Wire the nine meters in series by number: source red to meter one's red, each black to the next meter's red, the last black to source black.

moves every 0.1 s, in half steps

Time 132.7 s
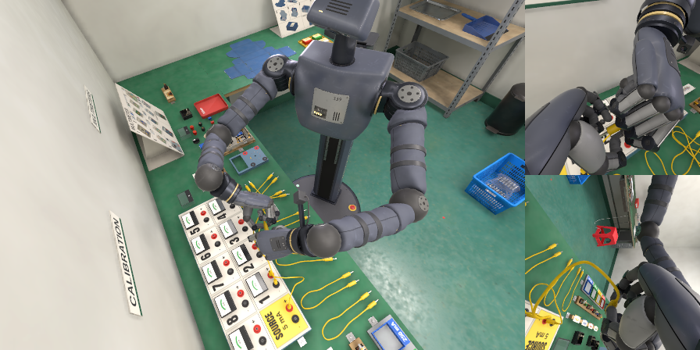C554 R485672321523572435595497531002t518534606i518557608m507545562r490542556l478542551e442668412 L485674320485582555596500527013t517473606i517433608m507457573r490459563l478460557e582664331

L509488471
L515486449r500500502l501500502
R500500502502504496500 L522488436
R498502502505510494500 L532492433498498498500
R494504503509518491500 L547488450494494497500r500501501l500501501
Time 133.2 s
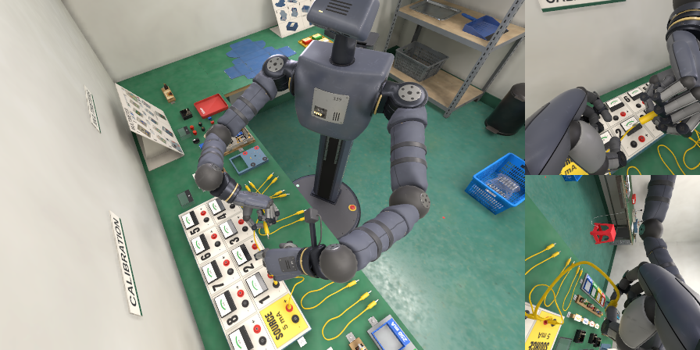C554 R484673322522573435596494526002t518534606i518557608m507545562r490542556l478542551e441669413 L491672306485583554596499528014t517473606i517433608m507457574r490459566l479460559e581659330

R491506507513526487500 L560482477492492497500
R493506509515530485500 L572478502488490495500
R493506507516532483500 L577476519487486493500
R491506507516532483500 L576476525489486493500l501500500
R489508507516532483500 L576476527489486493500e588492502
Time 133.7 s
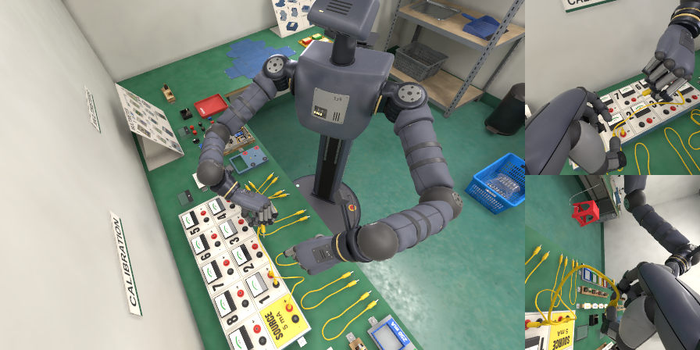C554 R482675324515579441598478496002t518534606i518557608m507545562r490542556l478542551e439673419 L510666307484589543592498539014t517473606i517433608m507457574r490460566l478461560e600660328

R489506507515532485500 L576476527489488493500
R489506507516532483500e486504525 L578476525489488493500
R491506507516530483500 L576476525489486493500
R489508507516530483500 L576474525486486495500
R490508505515532485500 L576476525487488493500
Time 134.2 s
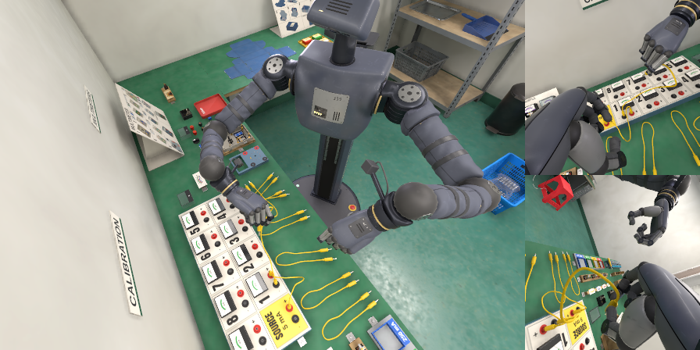C554 R479677325512585449589468468002t518534606i518557608m507545562r490542556l478542551e435675425 L528661313484594531587498549014t517473606i517433608m507457574r490460566l479461560e622657332

R490508505515532485500 L576476525489488493500
R491508507516532483500 L574474525489486493500
R489508507516532483500 L574476525489486493500
R489506507515532485500 L564478522490490495500
R489506507515530485500 L549484516492492495500
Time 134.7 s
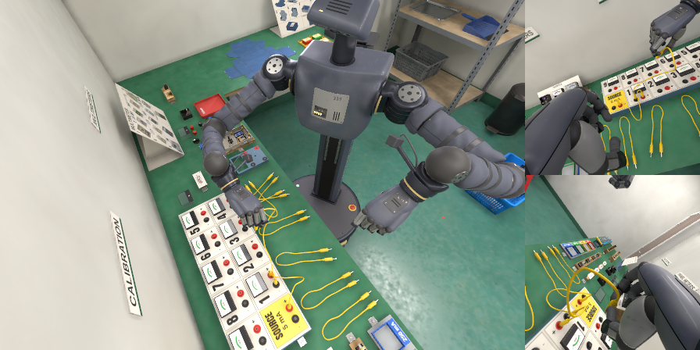C554 R476679328511591459568463437002t518534606i518557608m507545562r490542556l478542551e433676430 L549654319486597518580500560014t517473606i517433608m507457574r490460566l479461560e640651339

R488508505516530483500 L529492509
R488508505516532483500 L514496503498498498500
R488508505516532483500
R489508507516532483500
R489508507516532483500
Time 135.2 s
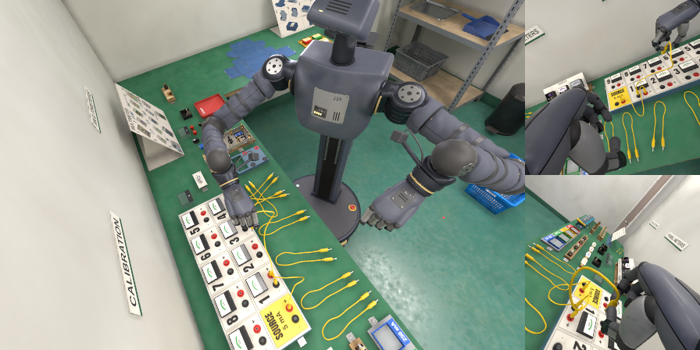C554 R473681329515594469541465415002t518534606i518557608m507545562r490542556l478542551e432676433 L552653320487598516579500561014t517473606i517433608m507457574r490460566l479461560e643650341

R489508507516532483500
R490512505515532485500
R490520505515532485500
R491534505518530483500
R494550503518530483500
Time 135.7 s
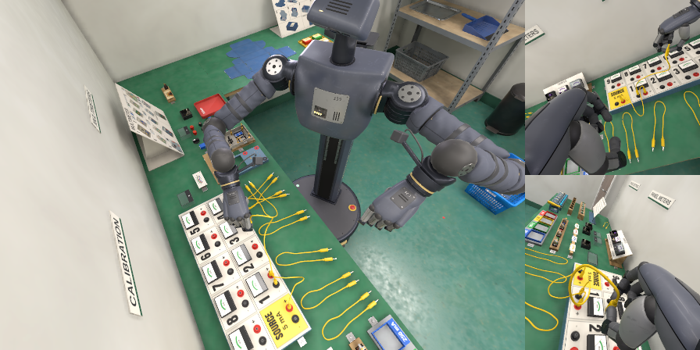C554 R471688331521595478510475404002t518534606i518557608m507545562r490542556l478542551e432679435 L552653320487598517579500561014t517473606i517433608m507457574r490460566l479461560e643650341

R494564501516532483500t499506496i502490493r499501500
R494570501516532483500
R494572501515530485500e511526509
R496574502515530485500
R496572502513526487500
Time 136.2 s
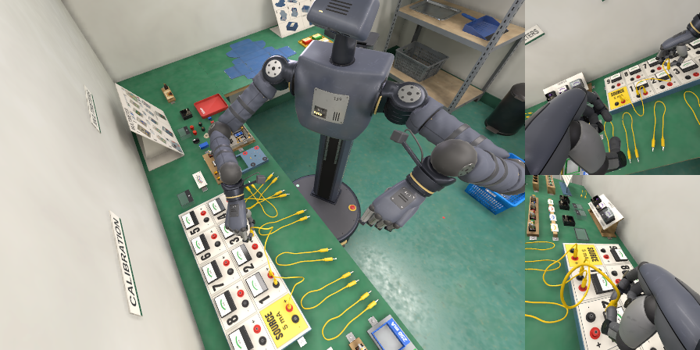C554 R470707332530594484479490403002t518534606i518557608m507545562r490543556l478542551e436686437 L552653320487598517579500561014t517473606i517433608m507457574r490460566l479461560e643650341

R498568502509520491500
R498554502505512494500
R500538502
R498520500502502500500
R500508500
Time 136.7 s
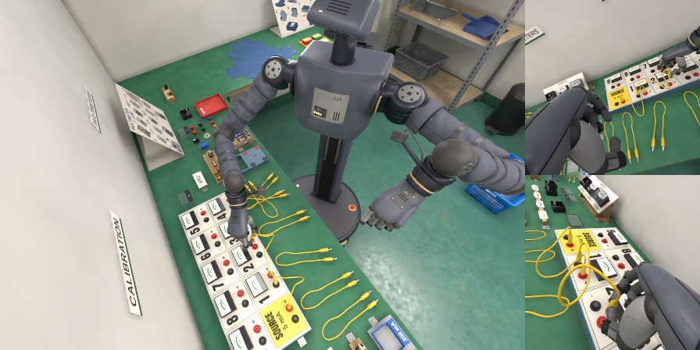C554 R469717332532594485471495404002t518534606i518557608m507545562r490543556l478542551e439691439 L552653320487598516579500561014t517473606i517433608m507457574r490460566l479461560e643650341

hold
hold
R500510500500498504500
R498522500501498506500
R498530500503500508500
R498532500503500506500
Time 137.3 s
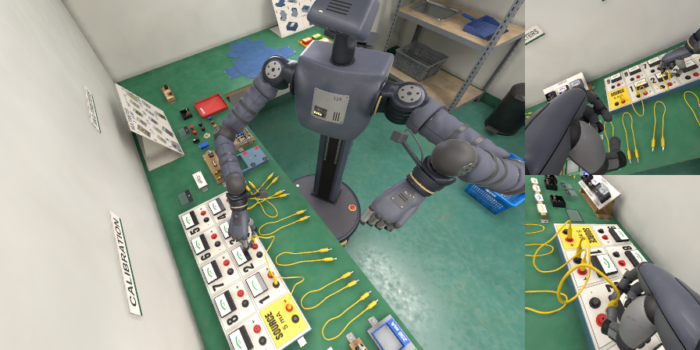C554 R469721332528595487472495404002t518534606i518557608m507545562r490543556l478542551e440692438 L552653320487598516579500561014t517473606i517433608m507457574r490460566l479461560e643650341

R500526500502500504500
R500516500
hold
R500502500
hold
hold
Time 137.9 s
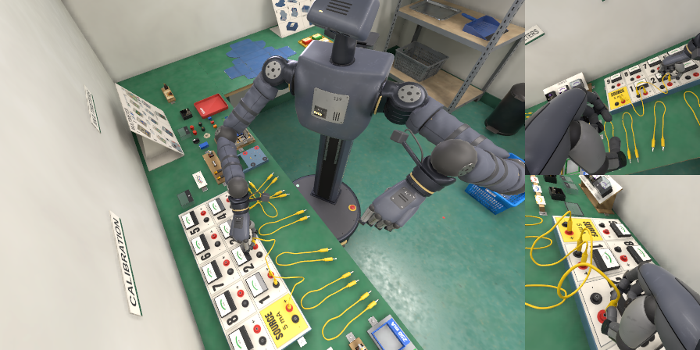C554 R469725332527596487472495404002t518534606i518557608m507545562r490543556l478542551e441693438 L552653320487598517579500561014t517473606i517433608m507457574r490460566l479461560e643650341

hold
R500504502
R500510502
R500512502
R500512500
R500510500
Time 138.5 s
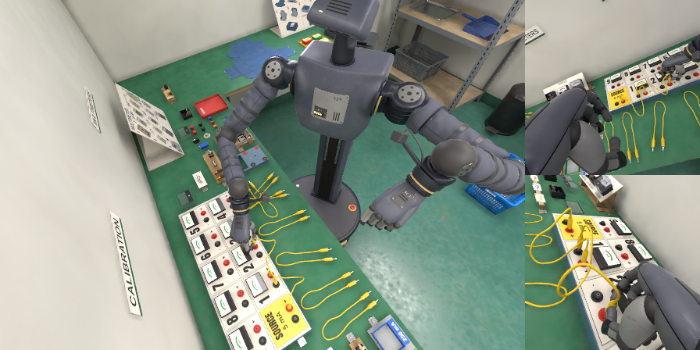C554 R469728332527596487472495404002t518534606i518557608m507545562r490543556l478542551e441694439 L552653320487598517579500561014t517473606i517433608m507457574r490460566l479461560e643650341

R500510500
R500510502t500509495i503488492
R500510502t500511494i503486491
R500510502t500513493i503484490
R500512500t501515491i504482488
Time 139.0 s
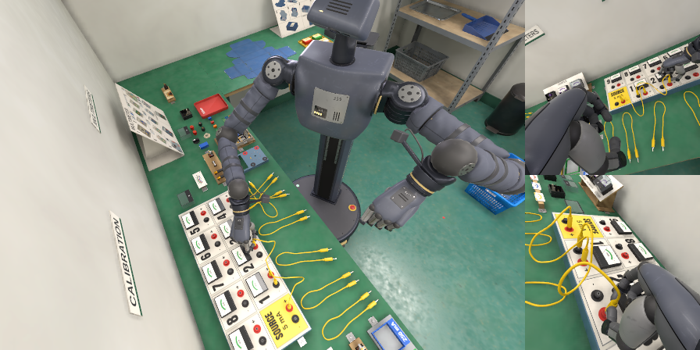C554 R469729332527596487472495404002t518534606i519557607m507545562r490543556l478542551e441695439 L552653320487598516579500561014t517473606i517433608m507457574r490460566l479461560e643650341

R502510500t501518490i504481487
R502508502t501519489i504480486
R502510502
R500512502
hold
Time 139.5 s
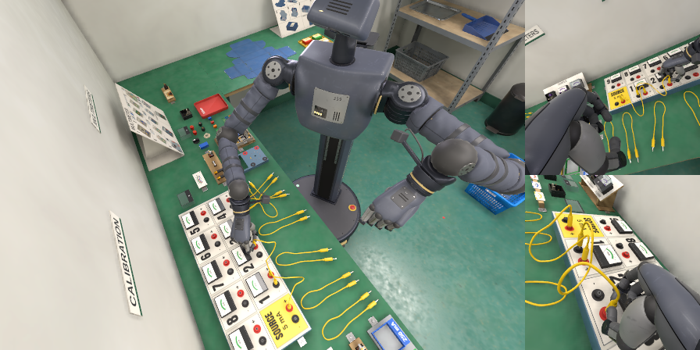C554 R469729332526595487472494404002t517534606i519557607m507545562r490543556l478542551e442695439 L552653320487598516579500561014t517473606i517433608m507457574r490460566l479461560e643650341

R500514502
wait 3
R500516502
R500520502
R500522502
R500524502
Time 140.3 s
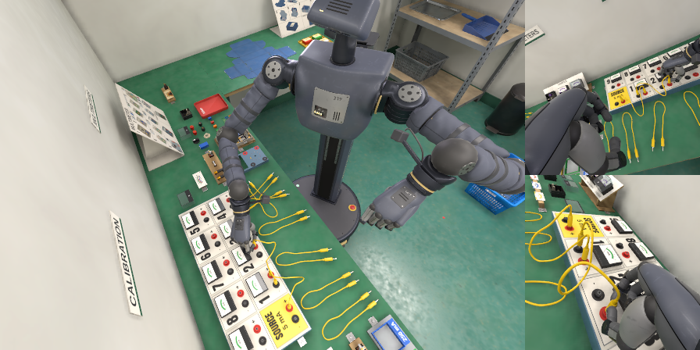C554 R469730332527595486472494404002t517534606i519557607m507545562r490543556l478542551e442695439 L552653320487598516579500561014t517473606i517433608m507457574r490460566l479461560e643650341

hold
R500524502
R502518502
R504518502
R504520502
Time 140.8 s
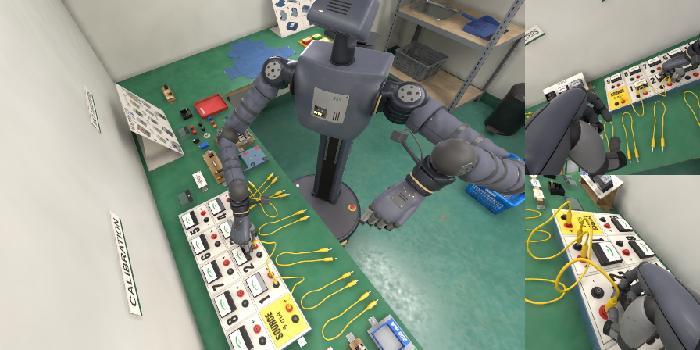C554 R468731332526595487472494404001t515535606i519556607m507545562r490543556l478542551e442695440 L552653320487598516579500561014t517473606i517433608m507457574r490460566l479461560e643650341

R506520501
R508518501
R508516501
Rt504518488i504481487
hold
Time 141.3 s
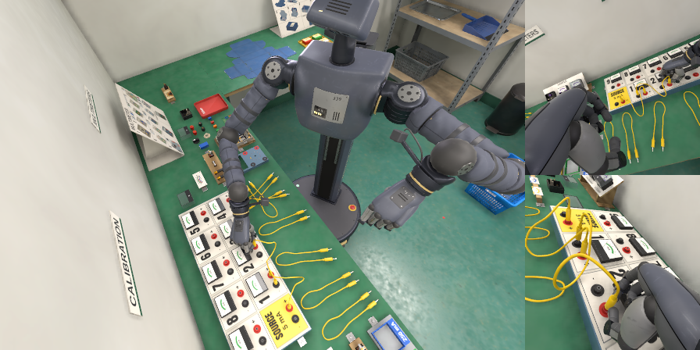C554 R468733332526596487472494404001t515535606i519556607m507545562r490543556l478542551e442696440 L552653320487598516579500561014t517473606i517433608m507457574r490460566l479461560e643650341

hold
hold
R504500498t505516490i504483489
R508502501t503511493i502488493
R510502501t501504498i501496498
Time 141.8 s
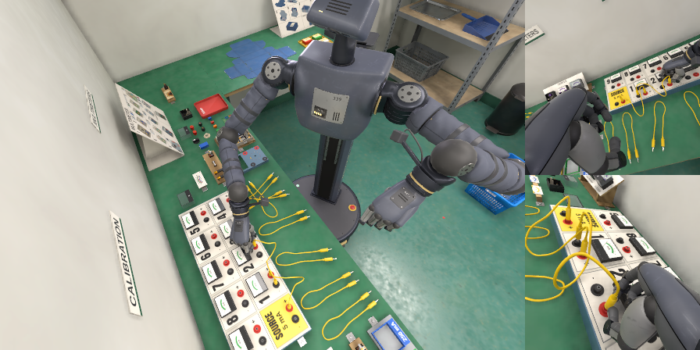C554 R467733332526596487472495404000t516535606i520556607m507545562r490543556l478542551e442696440 L552653320487598516579500561014t517473606i517433608m507457574r490460566l479461560e643650341

Rt500499500i500501500
Rt500498500i499502500
Rt500496500i499503500
Rt500496500i499503500
hold
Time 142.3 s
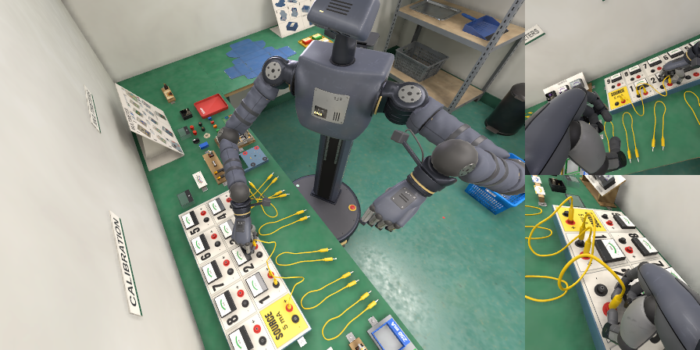C554 R469734332527596487472495404006t515531606i518560607m507545562r490543556l478542551e443696440 L552653320487598517579500561014t517473606i517433608m507457574r490460566l479461560e643650341

Rt500499500i500502500m500500501
R498498500t501500500i500502500m500499505r500500503l500500503 L498500502
R498490500502500502500t502501500m500499506r500498506l501498505
R498482500504502502500m500500506r500499504l500499503 L500500500
R500474500506502503500m500500506r500498506l501498504 L502500500
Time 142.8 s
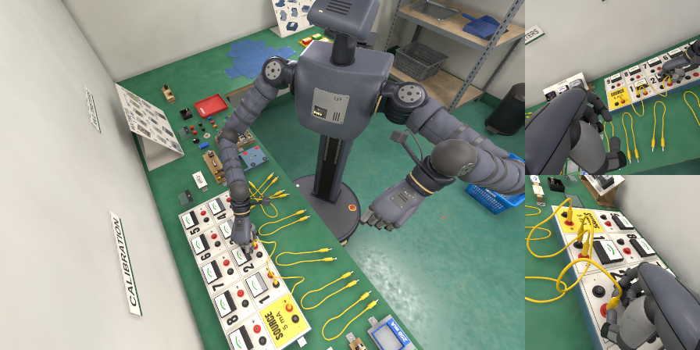C554 R469731332526596489472497404007t517532606i518562607m507544569r490542561l478540555e442695439 L552653320487598516579500561014t517473606i517433608m507457574r490460566l479461560e643650341

R500472500508500503500t501500501m500500505
R498472500506500503500m500499504r500498503l501499503
R498476500506500503500r500500502
R500486500504500502500l500500502
hold
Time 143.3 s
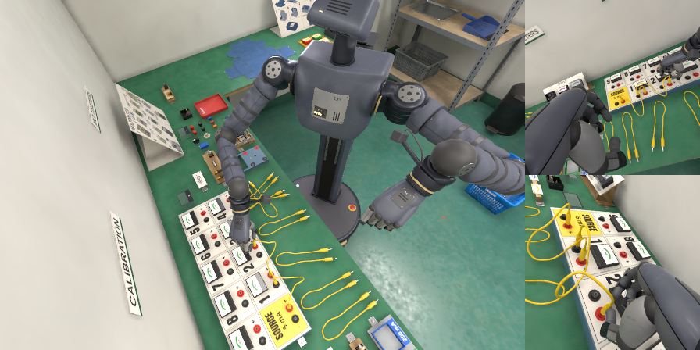C554 R468725332523597493472500404007t518531607i518562607m507543574r490540565l478539559e441692436 L552653320487598516579500561014t517473606i517433608m507457574r490460566l479461560e643650341

hold
Rt500504500i500496501
Rt500505500
Ri500495500
Ri501494500
Rt500501500i501494500
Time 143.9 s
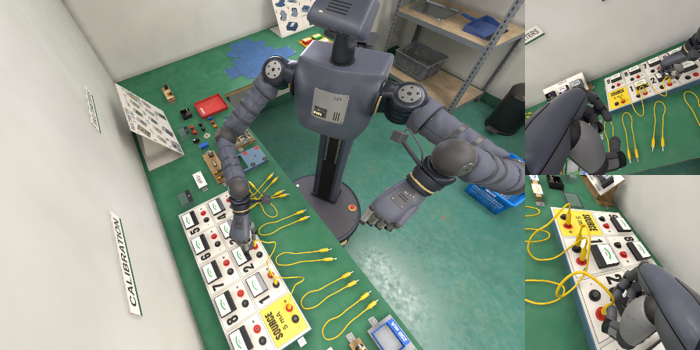C554 R468725332523597493472500404000t518536607i519556608m507543574r490541566l478539560e441692436 L552653320487598517579500561014t517473606i517433608m507457574r490460566l479461560e643650341

Rt500501500i501495500
Rt500502500i501495499
Rt500503499i500499499
Rt500504499
Rt500502499i500497498
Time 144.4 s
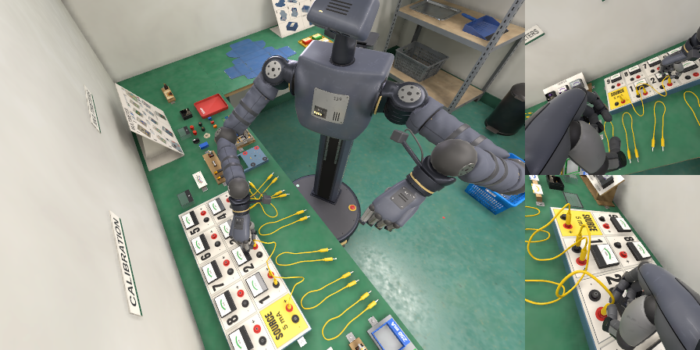C554 R468725332523597493472500404000t518538607i519554609m507543574r490541566l478539560e441692436 L552653320487598517579500561014t517473606i517433608m507457574r490460566l479461560e643650341

Rt500503498i501494497m500500498r500500498l501500498
Rm500500497r500500497
Rm500500497l501500497
Rt500504498m500500497r500500497
Rt500505497i501494496m500500497r500500497l500500498
R500502500i501493496m500500497l500500498
R500506500t501506497m500500497r500501497l500501498
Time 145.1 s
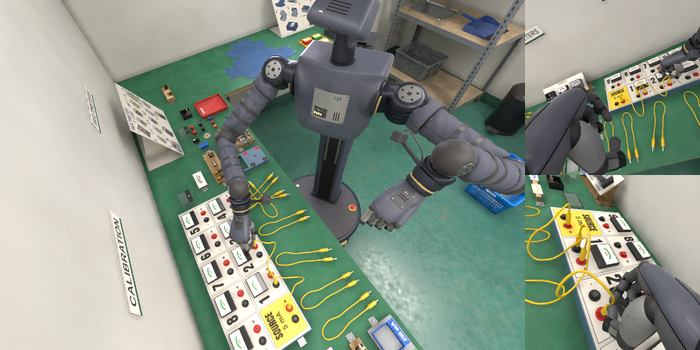C554 R468726332523597493472500404000t518537606i519553608m507544568r490540561l479539556e441692436 L552653320487598517579500561014t517473606i517433608m507457574r490460566l479461560e643650341

R500512500t501507496i502492495m500500497l501501498
R500518502t501508496m500500497r500501498l501501498
R500524502i502491495r500501498l500501498
R500526502m500501498r500501498
R500528502
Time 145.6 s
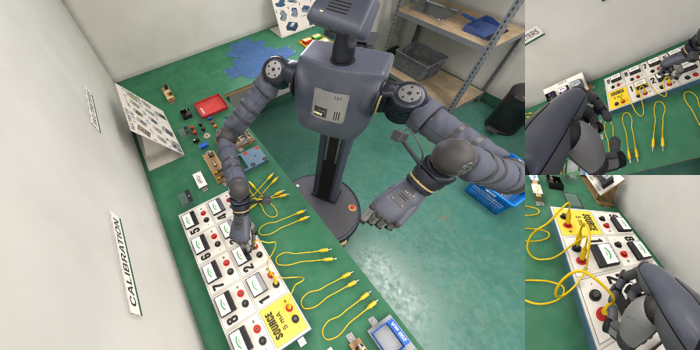C554 R468727332523597492472499404000t517536606i521553608m507544565r490542558l478541553e442693436 L552653320487598516579500561014t517473606i517433608m507457574r490460566l479461560e643650341

R500532502m500501498r500501498l500501498
R500538504
R500538502
R500540504
R500540504
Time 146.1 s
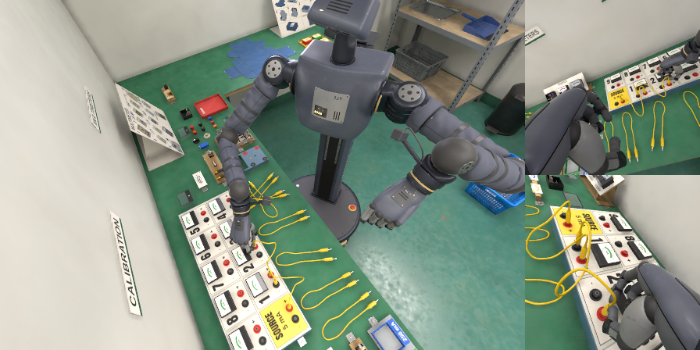C554 R468728332523597491472498404000t517536605i520553607m507545563r490543556l478542551e442694436 L552653321487598516579500561014t517473606i517433608m507457574r490460566l479461560e643650341

hold
hold
R500520504
R500504504i500491497
R500502502t501505499i499495498m500500503r500499502l500499501
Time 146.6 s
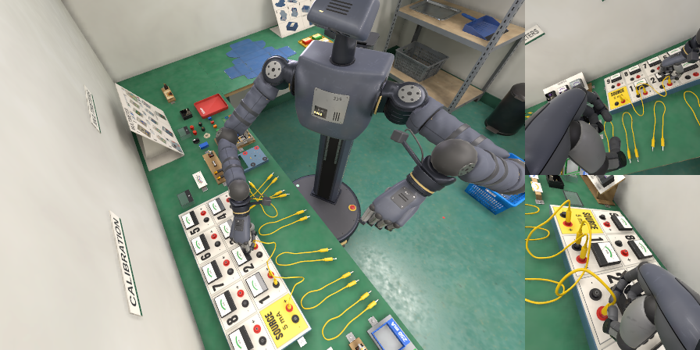C554 R468728332523597493472500404000t517536606i519553608m507545563r490543556l478542551e442693436 L552653320487598517579500561014t517473606i517433608m507457574r490460566l479461560e643650341

R500502502t501498500i499505499m499499506r500499503l501498505
R500500502t501493501i499512500m499499510r500498508l500499506
R500496502t501491501i499513500r500499505l501498507
R492492501m500500505
R482486504t500497500i499503500m500500502r500500502
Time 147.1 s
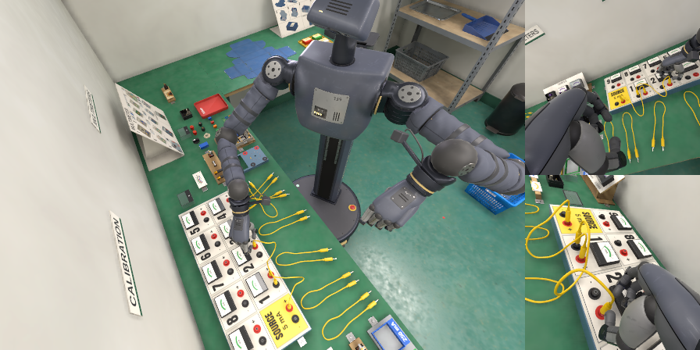C554 R467727332523597493472500404012t518528606i518566607m506544573r490541563l479539559e442693436 L552653320487598517579500561014t517473606i517433608m507457574r490460566l479461560e643650341

R473470508m500500502l500500501
R469450509m500500501r500500502l500500501
R469428509r500500502
R475410508
R479400510e473454492
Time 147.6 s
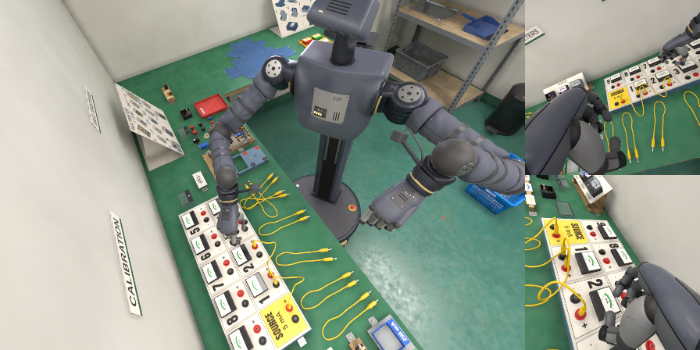C554 R460712334523597493472500404012t518528606i517566608m506543574r490540565l479539560e436687437 L552653320487598517579500561014t517473606i517433608m507457574r490460566l479461560e643650341

R485398513500498500500e473452492
R486398521500496500500 L500500500
R488400527502494502500
R489400531502492502500
R491404535502492502500
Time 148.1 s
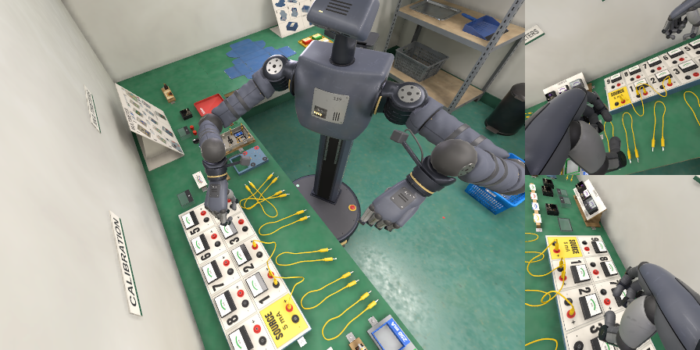C554 R456682341522597494476500403012t518528606i517566608m506543574r490541566l479539560e430674436 L552653320487598517579500561014t517473606i517433608m507457574r490460566l479461560e643650341

R488414547500492500500
R485424561500494500500
R479438574500494500500
R476446584502494502500
R476454590502494502500
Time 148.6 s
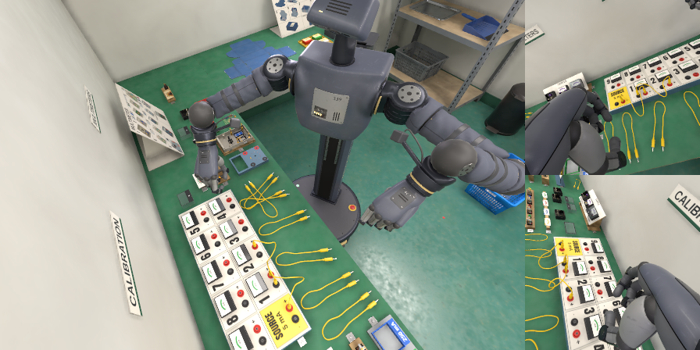C554 R451665360521598496481500402012t518528606i517566608m506543574r490541566l479539560e423666445 L552653320487598517579500561014t517473606i517433608m507457574r490460566l479461560e643650341

R476454592502494500500
R476456588502494500500
R477460580
R483470561500496500500
R490480541
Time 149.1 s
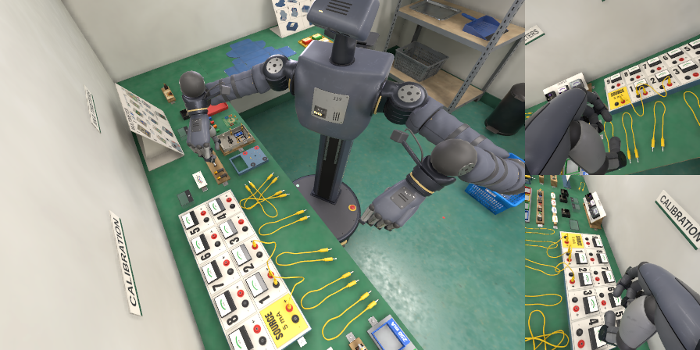C554 R446655379520598496485499401012t518528606i517566608m506543574r490541566l479539560e419660462 L552653320487598517579500561014t517473606i517433608m507457574r490460566l479461560e643650341

R494490520
hold
hold
hold
L488508495
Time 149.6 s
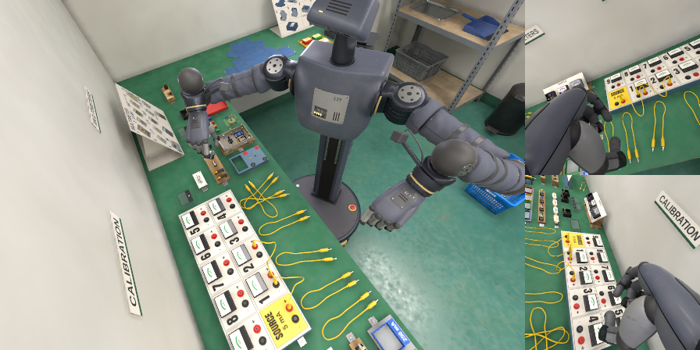C554 R445654381521598497486500401012t518528606i517566608m506543574r490541566l479539560e419660464 L552653320487598516579500561014t517473606i517433608m507457574r490460566l479461560e643650341

L473516488500502500500t500497500i500503499r500500499l500500499
L450530475500506500500t500498500i500502500r501500500l500499500
L433542466500508500500t500496499i500504498r500500499l500500499
L421550459500508500500t500500501i500500501r500500501l500500501
L419552459500508500500t500501500i500499500
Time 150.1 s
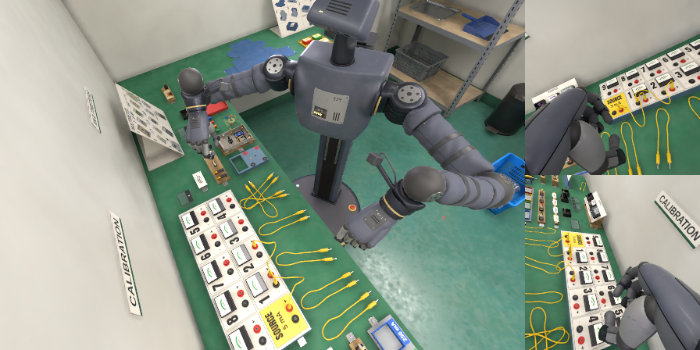C554 R445654381521598497486500401012t518528606i517566608m506543574r490541566l479539560e419660464 L538662313488598517582500557009t517470606i518436607m507457574r490460566l478461559e631655335

L417552459500508500500
L417552459498510502500t500501500
L417552459498510502500r500500499
L418552457500508500500
L418552457498508500500
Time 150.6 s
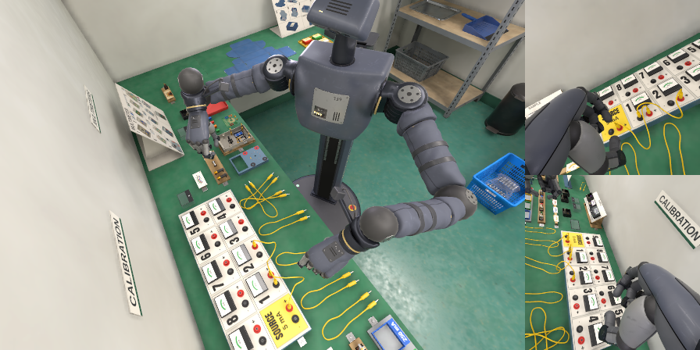C554 R445654381521598497486500401012t518528606i517566608m506543574r490541566l479539560e419660464 L514677300491598519587499549011t517472606i518434607m507457574r490460566l478461560e610662330

L418552457498508502500
L417550459498508502500
L419550459498508502500
L429558466498508502500
L442570475
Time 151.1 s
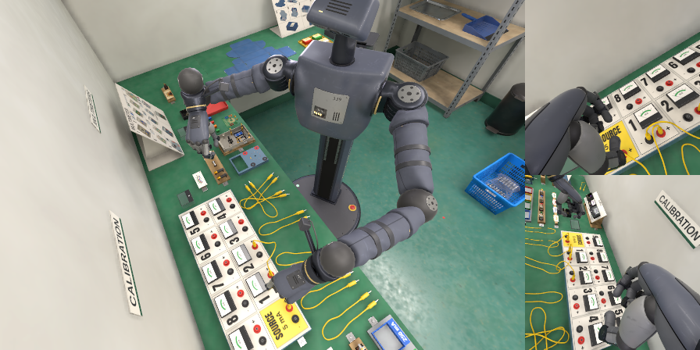C554 R445654381521598497486500401012t518528606i517566608m506543574r490541566l479539560e419660464 L494692290492598519591499542011t517472606i518434607m507457574r490460566l478461560e588664330

L461582488500502500500e463522515
L480592502e483530513
L491598511498500502500
L493596515498500502500
L492580517
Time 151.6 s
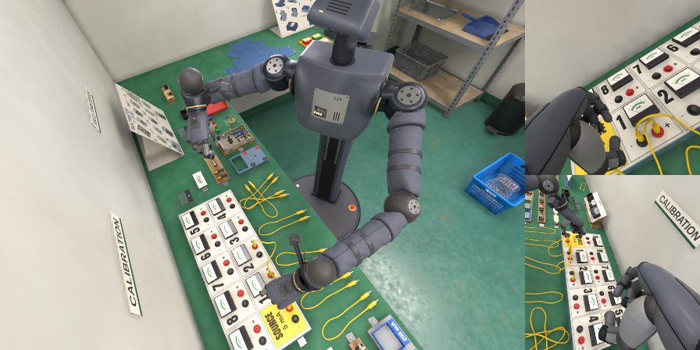C554 R446654381521598497486500401012t518528606i517566608m506543574r490541566l479539560e419660464 L489717292491598519591500542011t517472606i518434607m507457574r490460566l478461560e582673334

L490560517
L493536515
L497518512
L499504506
L500502502
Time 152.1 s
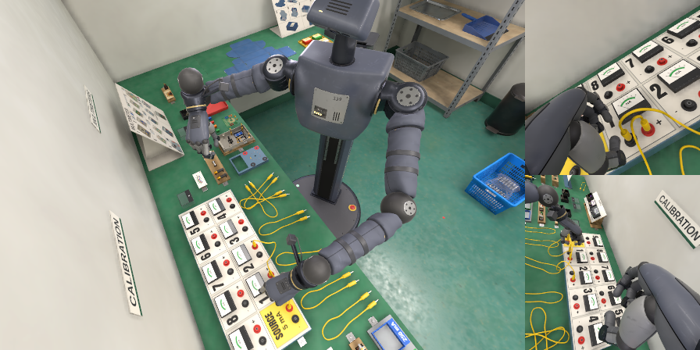C554 R445654381521598497486500401012t518528606i517566608m506543574r490541566l479539560e419659464 L487724295491598519591500542011t517472606i518434607m507457574r490460566l478461560e582678336

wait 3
Lt500497500i500503500
Lt500498499i500502499l501500499
Lt500497500i500503500l501500500
Lt500499499l500500499
Lt501496499i501504499m500500498r500499498l500500498
Lt500501500i500501500m500500501r500499500l500499500
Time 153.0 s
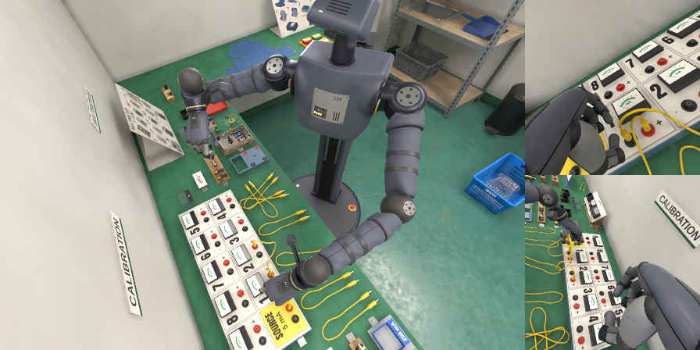C554 R445654381521598497486500401012t518528606i517566608m506543574r490541566l479539560e419660464 L487724295491598519591500542006t517469606i518438607m507457573r490460565l479461559e581678336

Lt500498499i500503499m500500499r500500499l500500499
L502502504t500501501i500499501m499500502r500500501l500500501
L501504510i500499501
L501504512r500500501
L499504512
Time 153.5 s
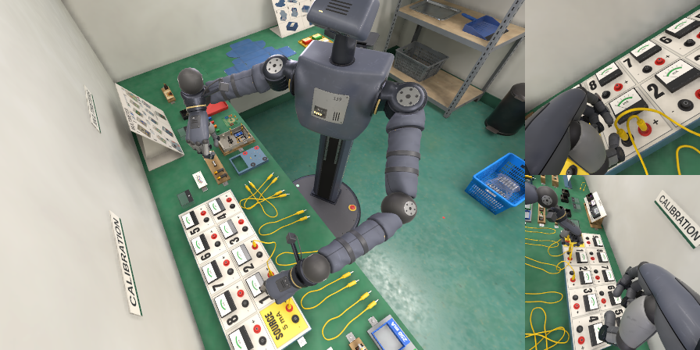C554 R445654381521598497486500401012t518528606i517566608m506543574r490541566l479539560e419660464 L487724296491598519591500542006t518468606i518438608m506457574r490460565l478461559e582679336

hold
hold
hold
Lt500495500i500505500
hold
Li501505500
